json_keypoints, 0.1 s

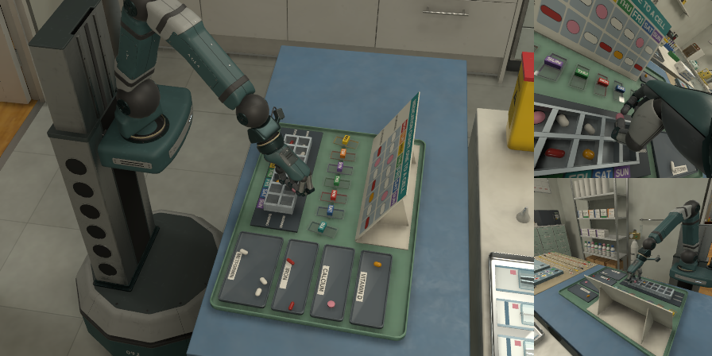R 530 -206 42, -2 3 -100, 89 -45 -3, 3, tips 18 33 106, 19 59 108, 7 44 65. Base. Camera 780 -1377 1275, -19 69 -70, 97 23 -3
{"arm": {"points": [532.4, -209.5, 162.0, 519.2, -200.7, 42.5, 539.9, -211.1, 41.6], "thumb": [17.6, 33.1, 106.5], "index": [18.5, 58.5, 108.4], "middle": [6.6, 44.2, 64.8]}, "base": [0.0, 0.0, 0.000]}

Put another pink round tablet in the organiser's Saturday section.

{"arm": {"points": [515.1, -206.3, 157.8, 507.9, -196.3, 38.0, 525.4, -206.0, 37.8], "thumb": [17.6, 35.4, 104.8], "index": [19.3, 54.6, 106.4], "middle": [6.6, 44.2, 66.4]}, "base": [0.1, 0.0, -0.001]}
